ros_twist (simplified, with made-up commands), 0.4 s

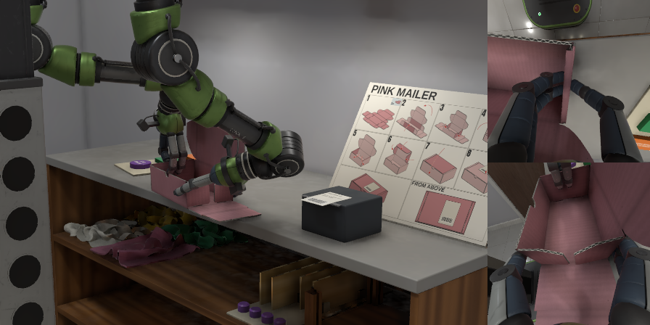R 352 -82 35, 11 85 -51, 98 -18 -9, 125, tips 0 -71 146, 12 70 147, -12 71 147. L 385 99 49, -1 -7 -100, 19 98 -7, 4, tips 0 9 142, 12 -12 145, -12 -12 145. Base. Camera -735 -1424 476, 65 73 -21, 75 -67 0

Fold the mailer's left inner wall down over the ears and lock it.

right_twist: {linear: {x: 0.000, y: 0.000, z: 0.000}, angular: {x: 0.00, y: 0.00, z: 0.00}}
right_gripper: {position: 0.121}
right_thumb: {thumb_x: 0.000, thumb_y: -0.003, thumb_z: -0.003}
right_index: {index_x: 0.000, index_y: 0.000, index_z: 0.000}
right_middle: {middle_x: 0.000, middle_y: 0.000, middle_z: 0.000}
left_twist: {linear: {x: 0.000, y: -0.004, z: -0.002}, angular: {x: 0.45, y: -0.10, z: 0.00}}
left_gripper: {position: 0.000}
left_thumb: {thumb_x: 0.000, thumb_y: 0.000, thumb_z: 0.000}
left_index: {index_x: 0.000, index_y: -0.003, index_z: 0.001}
left_middle: {middle_x: 0.000, middle_y: -0.002, middle_z: -0.001}
cmd_vel: {linear: {x: 0.000, y: 0.000}, angular: {z: 0.000}}
